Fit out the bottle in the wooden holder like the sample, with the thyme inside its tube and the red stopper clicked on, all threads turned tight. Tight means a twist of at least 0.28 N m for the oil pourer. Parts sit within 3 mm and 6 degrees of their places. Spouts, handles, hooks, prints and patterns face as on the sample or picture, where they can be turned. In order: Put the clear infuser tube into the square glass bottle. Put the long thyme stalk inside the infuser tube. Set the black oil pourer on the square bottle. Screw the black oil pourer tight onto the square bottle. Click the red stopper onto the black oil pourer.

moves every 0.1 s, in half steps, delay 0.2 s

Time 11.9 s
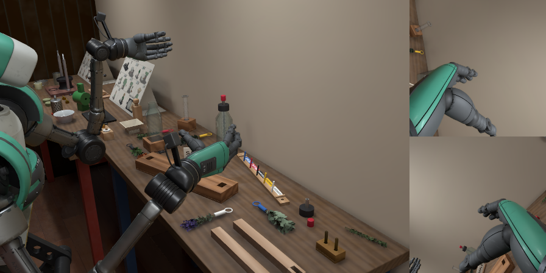C522 R496591476489485598599501511096t515488623i521606624m504606625r487607622l472604602e417657410 L465555594598483502496466406096t515512623i521394624m504394625r487393622l472396602e395638571

hold
R500474500
R500438500
R500410500
R500404500e567460503
R500402500e566454508
R500404500e566448506
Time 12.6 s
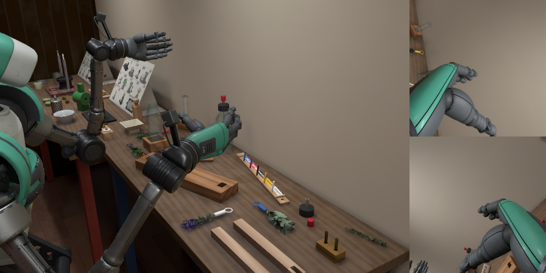C522 R496578476489485598599501512096t515488623i521606624m504606625r487607622l472604602e425653409 L465555594598483502496466406096t515512623i521394624m504394625r487393622l472396602e395638571

R498428498
R498466498
hold
hold
hold
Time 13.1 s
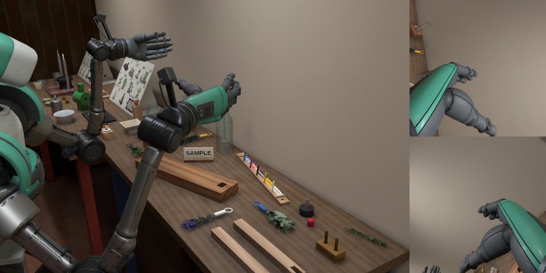C522 R496561476489486598599501512096t515488623i521606624m504606625r487607622l472604602e438643410 L465555594598483502496466406096t515512623i521394624m504394625r487393622l472396602e395638571

R500500500 B502501503
B506503509
B512507519
B518511529
B523515538
B528518545
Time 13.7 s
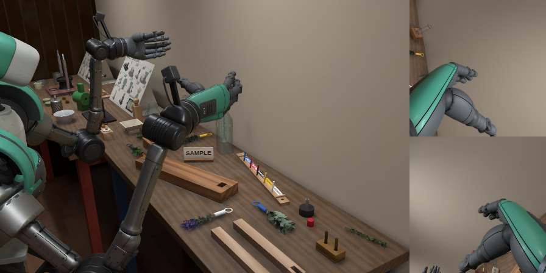C522 R498561480486485598599501514096t515488623i521606624m504606625r487607622l472604602e441643414 L463554597598483505498467406096t515512623i521394624m504394625r487393622l472396602e395638573

B532520552
B535522558
B537524562
B539526565
B539526566
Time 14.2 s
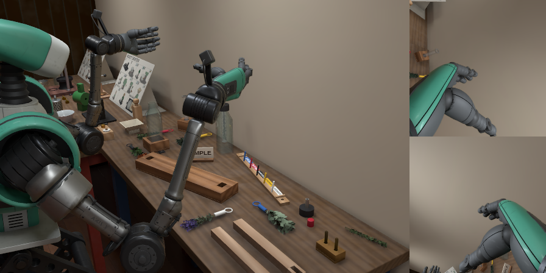C522 R506561517470485594595501531096t515488623i521606624m504606625r487607622l472604602e462643442 L452555627596483521514466407096t515512623i521394624m504394625r487393622l472396602e388638591

B539526566
B538525564
B537524560
B533521555
B530519549
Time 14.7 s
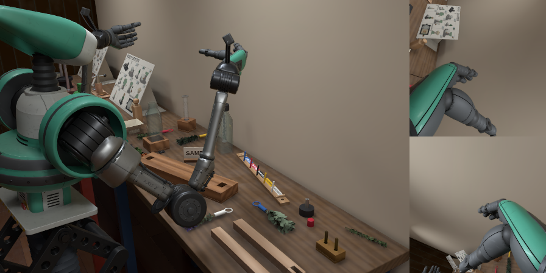C522 R506561570448485584585501552096t515488623i521606624m504606625r487607622l472604602e481643486 L427555664588483543536466413096t515512623i521394624m504394625r487393622l472396602e374638613

B525516542
B521513533
B515509524
B509505515
hold
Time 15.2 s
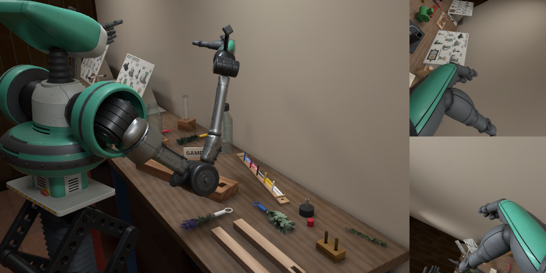C522 R499561607435486574575501566096t515488623i521606624m504606625r487607622l472604602e488643519 L405555687580483558550466420096t515512623i521394624m504394625r487393622l472396602e361638627

hold
hold
hold
hold
hold
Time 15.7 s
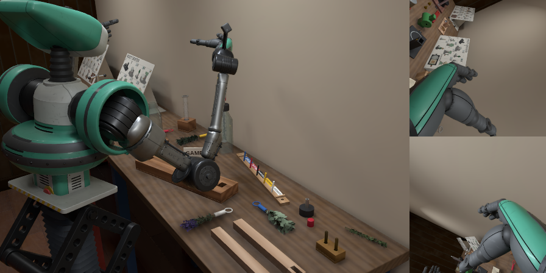C522 R497561611433485573573501568096t515488623i521606624m504606625r487607622l472604602e489643524 L401554688578483560552466422096t515512623i521394624m504394625r487393622l472396602e359638629

hold
hold
hold
Lm500503500
Li498500500m500520498r500513502l500503502
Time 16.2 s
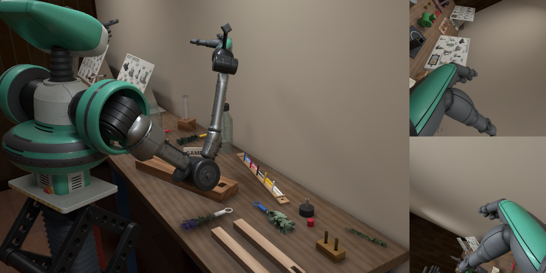C522 R497561612433485573573501568096t515488623i521606624m504606625r487607622l472604602e489643524 L402555689578483560552466422096t515512623i521394624m504394625r487393622l472396602e359638629

Li496500500m500547483r501546492l502524507
Li495500500m502556459r502562468l506556494
Lm502541454r502551450l507562465
Li498500500m502517466r501522456l504540454
Lr501505477l502511463
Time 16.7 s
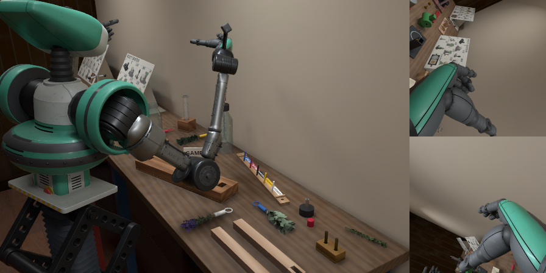C522 R497561612433485573573501568096t515488623i521606624m504606625r487607622l472604602e489643524 L402555689578483560552466422080t515512623i518394624m504440609r488437614l474422609e359638629

Ll501500487
L500500500t500499500i499501500r501500495l501499494
L515518508500504510500t500494501i499507501m500500499
L539544516498510525500t500488501i500511501
L554560524495516533500t500484501i500514501
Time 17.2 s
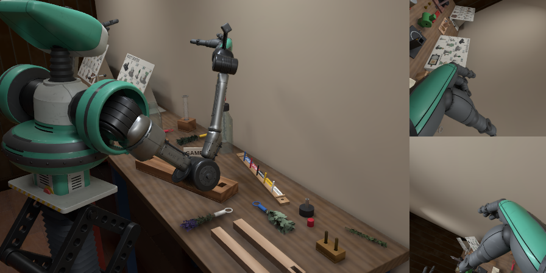C522 R497561612433485573573501568096t515488623i521606624m504606625r487607622l472604602e489643524 L402555689578483560552466422071t515512623i515395624m506457575r490460570l479462562e359638629

L557566525496516535500t500487500i500513500
L557564525496516535500t500488500i500513500
L558564523496516537500t500496500i500504500r500500499e481494507
L558564523496516537500t500482499i501516499m500500498r500500498l500499499
L559564525496516535500t500496500i500503500m501500500r500500499l500499500
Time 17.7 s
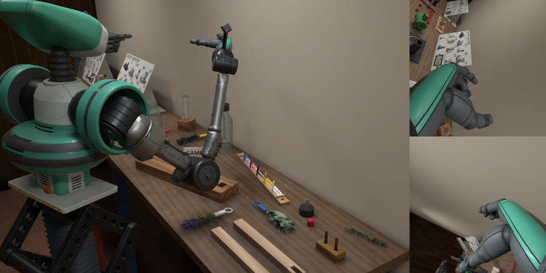C522 R497561612433485573573501568096t515488623i521606624m504606625r487607622l472604602e489643524 L415570694586507550550478416043t515494624i515414625m506457574r490460567l479461559e356640628

L557564525496516535500t501489499i501512499m500500499
L558564523496516535500t500503500i500496500m500500501r500500501l500500501
L558568523497516535500
L556572523497516533500i499494501
L554580522497514531500
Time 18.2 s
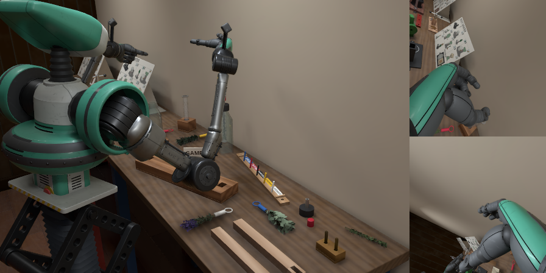C522 R497561612433485573573501568096t515488623i521606624m504606625r487607622l472604602e489643524 L430589700585538537543490410026t516482624i516426625m506457573r490460566l479460559e355636631

L554582522497514531500e513488508
L552588520497514531500
L550592520497512529500
L550596520497512529500
L550594520497512529500
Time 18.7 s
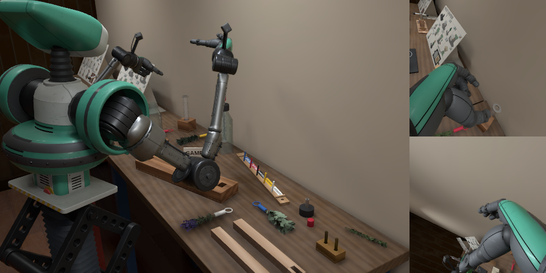C522 R497561612433485573573501568096t515488623i521606624m504606625r487607622l472604602e489643524 L444611706574562525532499405033t515486624i515420626m506457574r490460566l479461560e359633633

L536568512497510521500
L515530504
L502504500
hold
hold
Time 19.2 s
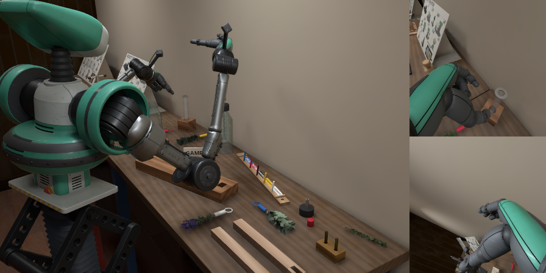C522 R497561612433485573573501568096t515488623i521606624m504606625r487607622l472604602e489643524 L454631710562577517523502403033t515486624i515420626m506456574r490460566l479461560e365632632

L513508508
L533520517
L544526523
L544526521
L537526518
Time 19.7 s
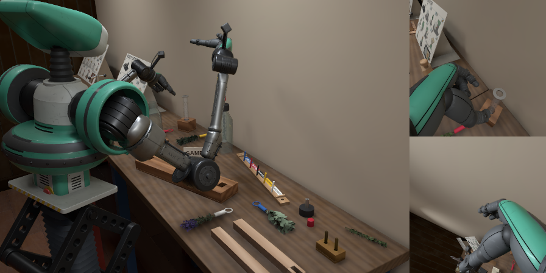C522 R497561612433485573573501568096t515488623i521606624m504606625r487607622l472604602e489643524 L457632711562577517524502403033t515486624i515420626m506456574r490460566l479461560e368631632

L530526513
L524524510
L521524505
L513516504
hold
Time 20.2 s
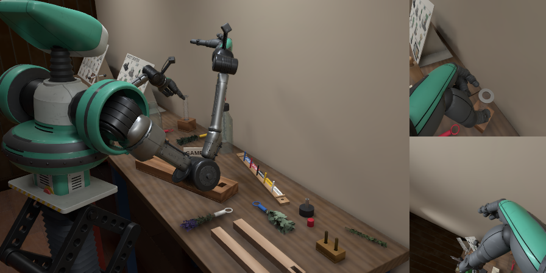C522 R497561612433485573573501568096t515488623i521606624m504606625r487607622l472604602e489643524 L466639716562577517523502403033t515486624i515420626m506456574r490460566l479461560e377627632

hold
hold
hold
L502496498t500496500i500504499
L502494498t500494500i500505499
L502494498i500505500
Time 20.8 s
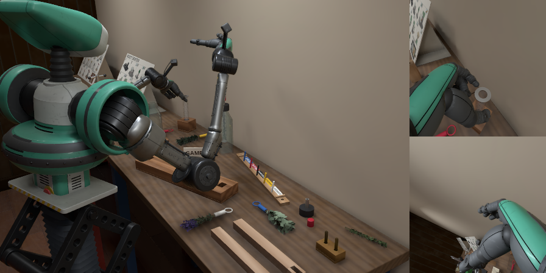C522 R497561612433485573573501568096t515488623i521606624m504606625r487607622l472604602e489643524 L468642716562577517523503403033t515486624i515420626m506456574r490460566l479461560e378627631

Lt500496500i500504500
Lt500497500i500504500
Lt500497500i500505500
Lt500497500i500504500
Lt500497500i500504500
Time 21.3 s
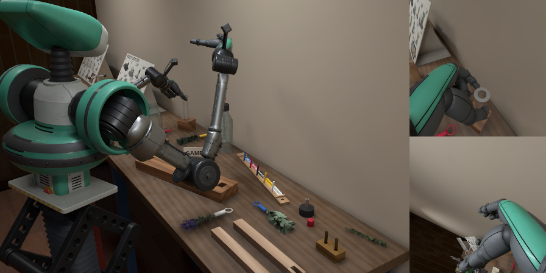C522 R497561612433485573573501568096t515488623i521606624m504606625r487607622l472604602e489643524 L468641716562577517523503403023t515479624i515426625m506457574r490460566l479461560e379627631

Lt500497500i500504500
Lt500497500i500504500
Lt500496500i500504500
Li500505500
Lt499500500i500501500
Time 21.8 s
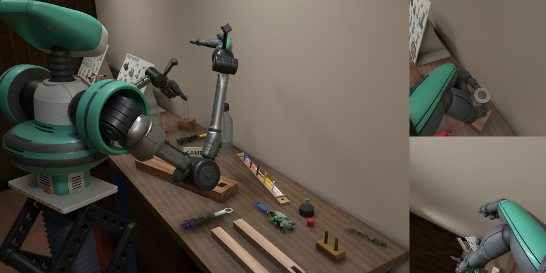C522 R497561612433485573573501568096t515488623i521606624m504606625r487607622l472604602e489643524 L468641716562577517523503403016t516475624i515432625m506457574r490460566l479461560e379627631

Lt500496499i501505499m500500499r500500499l500500499
L500496500m500500497r500500497l500500497
L500486500t501494499i501506499
L500470500i500505499m500500497r500500497
L500456498t501494499m500500497r500500497l501499498e500480510
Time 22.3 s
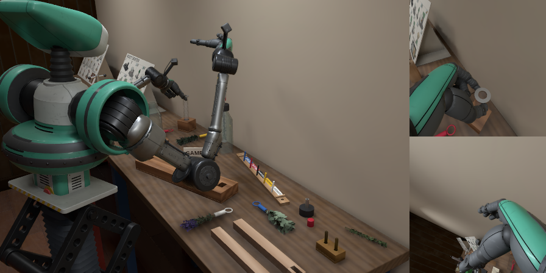C522 R497561612433485573573501568096t515488623i521606624m504606625r487607622l472604602e489643524 L468640716562577517524502403013t515474624i516435625m506456572r490460564l478461558e379627631

L500444498i500505499m500500497l501499498
L498434498t501494499m500500497r500500497l501499498
L494428491500502500500i501506499m500500497r499499498l500500498
L483422470500508500500t501493499
L467420449500514500500t501493498i501507498m500499498r500499498l500499498
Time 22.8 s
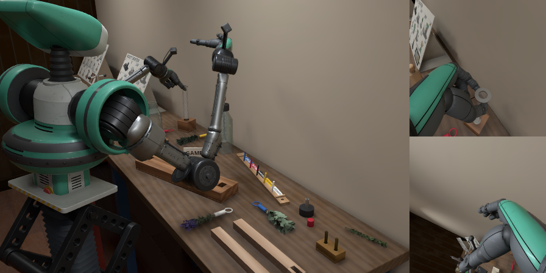C522 R497561612433485573573501568096t515488623i521606624m504606625r487607622l472604602e489643524 L468627716562577517524503403011t516472624i515436625m506456568r491460560l479460555e379622633

L457420434500518500500t501492498i501508498m500499498r500499498
L454420428500520500500t501491498i501509497m500499498r500499498l500499498
L454420428500520500500t500490498i501510497m500500498r500499498e461500512
L456422428498520500500m500500498e468494513
L456422428498520500500t501489497r500499499l500500499e476488512
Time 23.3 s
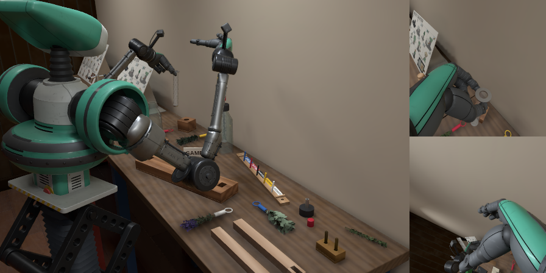C522 R497561612433485573573501568096t515488623i521606624m504606625r487607622l472604602e489643524 L459607701564576509511503401010t516471624i515437625m507455564r490458558l478458552e372623636

L456424428500520502500i502510497e482486511
L454428426500518502500e485486510
L454442426498516500500e485490508
L458468430498510500500
L461494435
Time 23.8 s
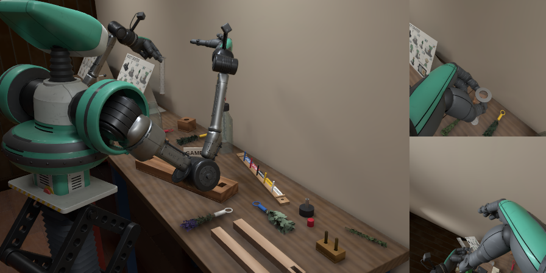C522 R497561612433485573573501568096t515488623i521606624m504606625r487607622l472604602e489643524 L448588681564577499495503400009t515470624i516437625m507455563r490457556l478458551e366621638

L470508450
L479508467
L489506483
L497502494500502500500t501494498i500507498
Lt501497499i500504499m500500501l501500501
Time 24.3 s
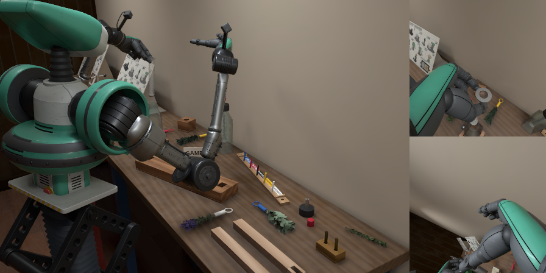C522 R497561612433485573573501568096t515488623i521606624m504606625r487607622l472604602e489643524 L440587668564576497492502400009t515470624i516437625m507455563r490457556l478458551e361624638

Lm500500502r500500501
L500500500m500500503r500501502l501501502
L502510498
L504520497
L504522497
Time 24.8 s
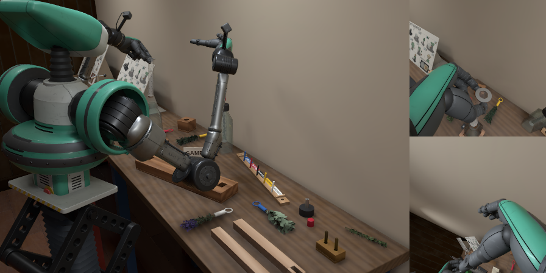C522 R497561612433485573573501568096t515488623i521606624m504606625r487607622l472604602e489643524 L440587668564576496492502400010t516471624i515437625m507455565r490458558l479459552e361624638

L502518498
L500518500
L500518500
L500518500
L500516500
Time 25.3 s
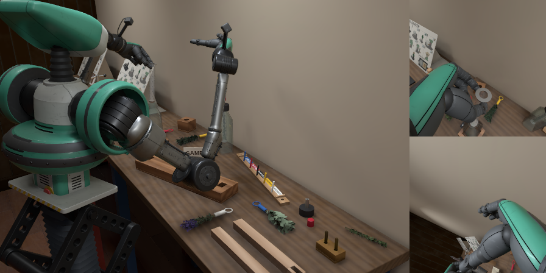C522 R497561612433485573573501568096t515488623i521606624m504606625r487607622l472604602e489643524 L440593668564576496491502400010t516471624i515437625m507455566r490458558l479459553e359628636

hold
hold
hold
hold
L491510495501500496500
L483522495502500489500
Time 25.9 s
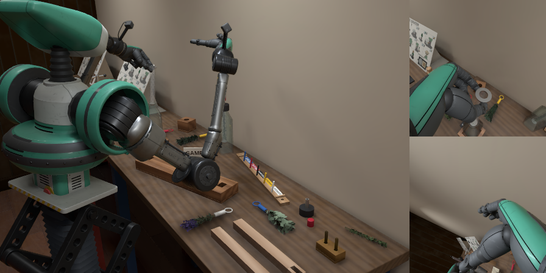C522 R497561612433485573573501568096t515488623i521606624m504606625r487607622l472604602e489643524 L440596668564576496491502400010t516471624i515437625m507455566r490458558l479459553e358630635

L479530493504500487500
L481534495504500487500
L487548496
L496564499
L500572500
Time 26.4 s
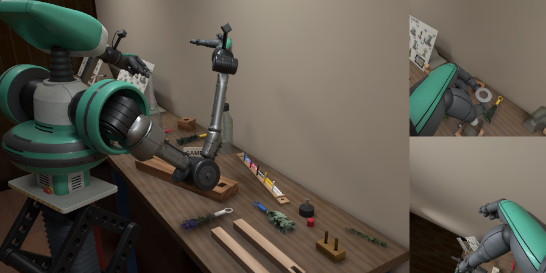C522 R497561612433485573573501568096t515488623i521606624m504606625r487607622l472604602e489643524 L437602667571570498492506401010t516471624i515437625m507455566r490458558l479459553e351638630

L500574498e461532462
L500572498e462528464
L500566498e468524465
L500554500t501495499m500501501r500500501l500500501e477518471
L500538500e482512479
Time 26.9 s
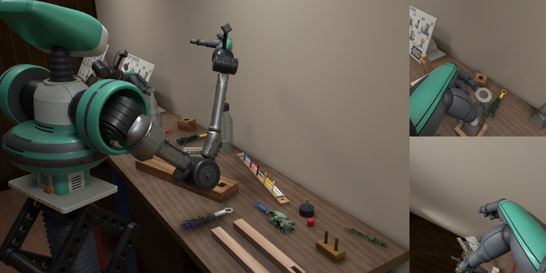C522 R497561612433485573573501568096t515488623i521606624m504606625r487607622l472604602e489643524 L437621666571570498491506401010t516471624i515437625m507455566r490458558l479459553e341647620

L500520500
hold
hold
hold
hold
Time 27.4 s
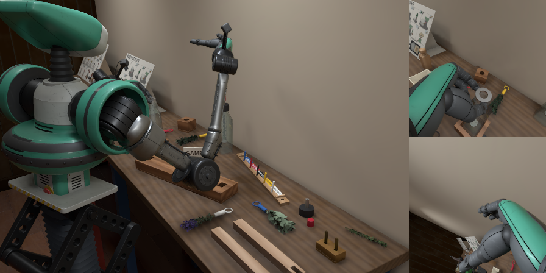C522 R497561612433485573573501568096t515488623i521606624m504606625r487607622l472604602e489643524 L437628667571571498492506401010t516471624i515437625m507456566r490458559l479459554e338649615

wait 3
Lt500498500i500502500
L498502500t499500500i500501500
L498504500t500501500i500499500
L500506498t500502500i500499500
L500506498t500502500i500498500
Lt500503500i500497500
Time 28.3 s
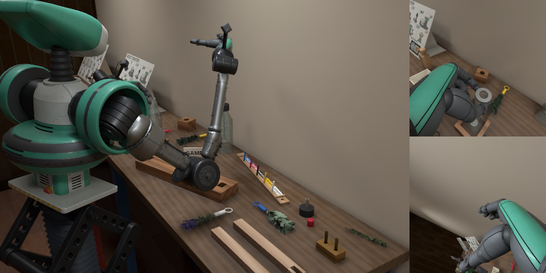C522 R497561612433485573573501568096t515488623i521606624m504606625r487607622l472604602e489643524 L437629667571570498492506401011t515472624i515435625m507456566r490458559l479459554e337650615

Lt499511500i500489500m500500502r500500502l500500502
Lt499517500i500484499m500499504
Lt499517500m500501505
Lt500506500i500495500m500500505r500500502l500500502
Lt500499500
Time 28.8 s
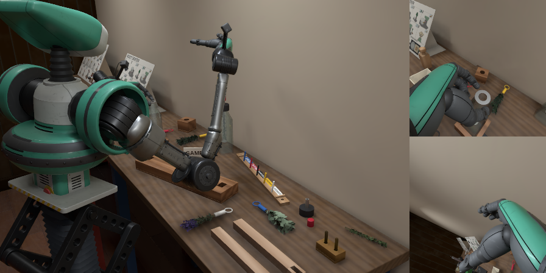C522 R497561612433485573573501568096t515488623i521606624m504606625r487607622l472604602e489643524 L437629666571571498492506401030t515484624i515423625m507456569r490458561l478460556e337650615

Li500502501m500500502r500500502
Lr500500502l500500502
Ri499500500m500493500r500499500
Ri497500500m500467494r500480501l501492504 Lm500500501
Ri495500500m501444473r501448487l503463506 Lr500501501l501501501
Ri495500500m502448456r502437457l507439486
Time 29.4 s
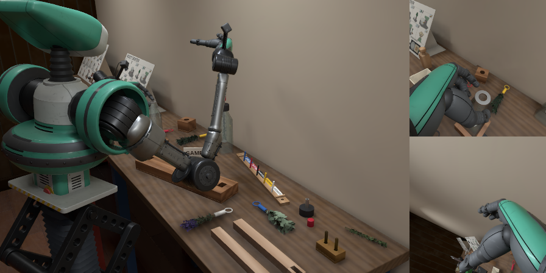C522 R497561612433485573573501568096t515488623i521606624m504605625r487607622l472604602e489643524 L437629666571571498492506401032t515486624i515421626m507457574r490458564l478460558e337650615

Rm502470460r502456447l506444457
Rm501491477r502484459l505472452 Lr500501501
Rm501497491r501498486l501496470
Rm500500494r500500498l500501493
Rm500500496r500500498l500500498
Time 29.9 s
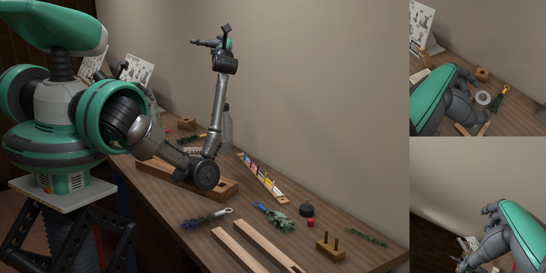C522 R497561612433485573573501568072t515488623i515605624m506544580r490540572l479537570e489643524 L437629666571571498492506401032t515486624i515421626m507457574r490459565l479461559e337650615

Rr500501496 L500498500
Rl500500498 L492482501
L484460501
L478446500
L478444500
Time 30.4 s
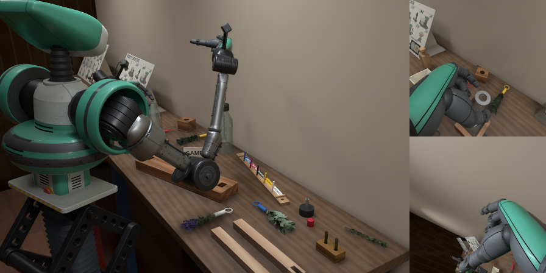C522 R497561612433485573573501568072t515488623i515605624m506543575r490540567l478539560e489643524 L436628667571571498492506401032t515486624i515421626m507457574r490460566l479461559e337649615

L484462501
L494484501
hold
hold
hold
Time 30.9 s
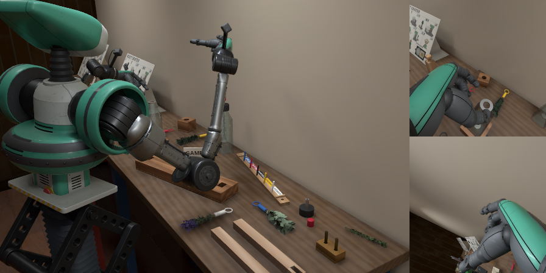C522 R497561612433485573573501568072t515488623i515605624m506543574r490540566l479539560e489643524 L432618667571570498492506401032t515486624i515421626m507457574r490460566l479461559e338646619

hold
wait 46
R500494498e510492486 L498494498
R498480498e528468457 L498480498e509492492
R497462496e536440435 L498462498502500498500e516478485
R499448494502500500500e534422434 L500448498e520466485
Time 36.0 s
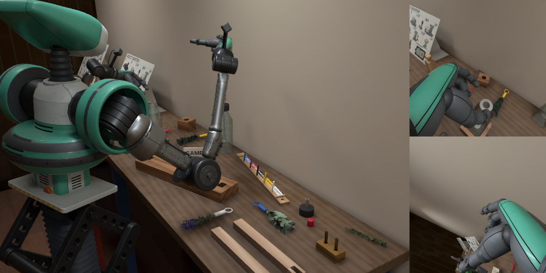C522 R497560612433485573573501568072t515488623i515605624m506543574r490540566l479539560e489643523 L432617667571570498492506401032t515486624i515421626m507457574r490460566l479461559e338646619

R499444496e531416442 L500444498e522460488
R500452500e523424454 L498450500e518460489
R502460502e514432463 L500460502e512462488
R502462502e511434466 L500464502e512464486
R500466502e510434464 L500466502e513466482
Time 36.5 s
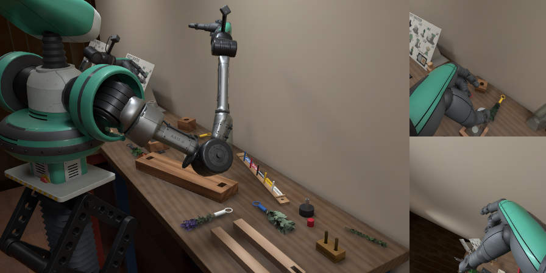C522 R497547611433485573573500568072t515488623i515605624m506543574r490540566l479539560e498624509 L431604666572570499492507401032t515486624i515421626m507457574r490460566l479461559e343638617

R502476502e506438463 L500476500e510470476
Re505460471 L502492500e509488480
R500502500498500500500 L500502500
L500506502498498500500
L500498502
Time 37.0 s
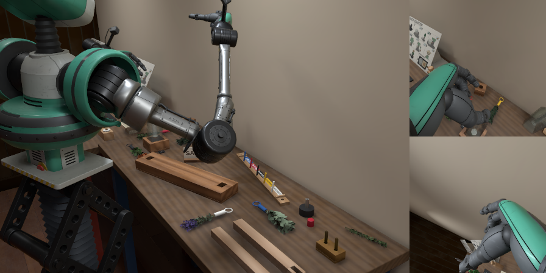C522 R497541612433485573573500568072t515488623i515605624m506543574r490540566l479539560e500608500 L432598666572570498491506401032t515486624i515421626m507457574r490460566l479461559e346630612

hold
R500496498
hold
hold
hold
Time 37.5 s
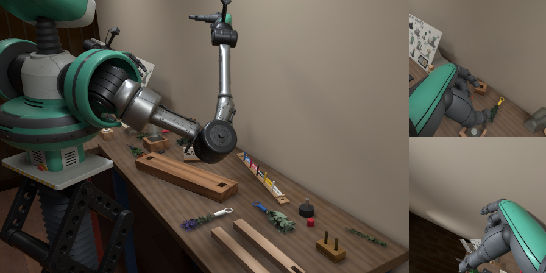C522 R497542612433485573573501568072t515488623i515605624m506543574r490540566l479539560e500608499 L432598667572570498492506400032t515486624i515421626m507457574r490460566l479461559e346631612

hold
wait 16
R514526471506498515500t500501500i500495501
R527554443513496530500t500506502i500488502
R535570430516496538500t500511501i500483497
R535568428516496538500t500514500i500486494
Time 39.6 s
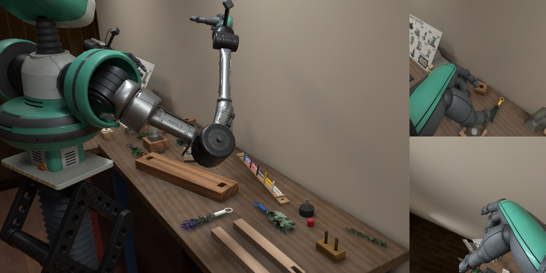C522 R499545608433479572573504569069t515489623i515602624m506543574r490540566l479539560e499610497 L432598667572570498492506400032t515486624i515421626m507457574r490460566l479461559e346631612

R533566430516496538500t500512498i500488487
R532564434516498538500t500509494i501489486
R530564436516498538500t500510487i501489489
R529562439518498538500t500511485i501490495
R529560439518498538500t501511488i501491499
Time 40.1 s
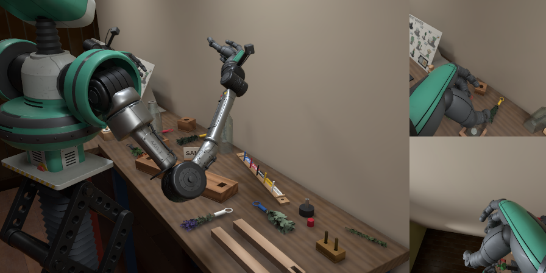C522 R508561590444448565567518572039t515506621i516578611m506543574r490540566l479539560e480628484 L432598667572570498492506400032t515486624i515421626m507457574r490460566l479461559e346631612

R527558441518498538500t501512494i501495500
R526556445518496536500t501510498i500496500
R524552448518498536500t500504499i500498500
R525550451518498538500
R523546454518498538500t500499499e445510499
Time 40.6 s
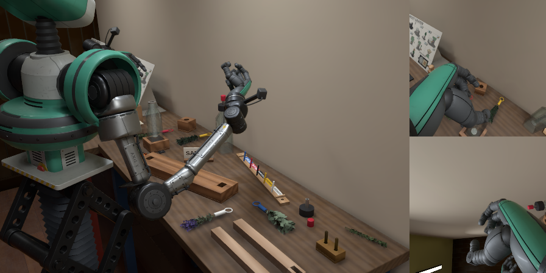C522 R516575575465424554558528577017t517524607i517568608m506543574r490540566l479539560e457640484 L432598667572570498492506400032t515486624i515421626m507457574r490460566l479461559e346631612

R521544456518498536500t501503500e459502482
R520542458518498536500e467494469
R518540463518500536500t500501500i500498499e472492466
R519536465518500536500t500504498i501494497m500500498r500500498l500501498e475492470
R517534467518498536500t500500499i500498499m500501500r500499500l500501500e477492471
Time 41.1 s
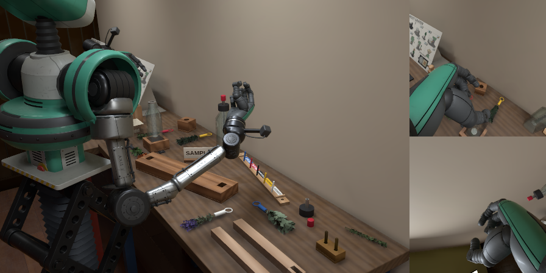C522 R523586563492409541546533582014t517526607i517567608m506543574r490540566l479539560e444641481 L432598667572570498492506400032t515486624i515421626m507457574r490460566l479461559e346631612

R518532471518498538500t500504499i500496499m500500499r500500499l500500499e480492475
R518532473518500538500t500500501i499503501m500500501r500500501l500500501e475496486
R516530473518500536500e469500499
R516526473518500536500
R518526473518500536500
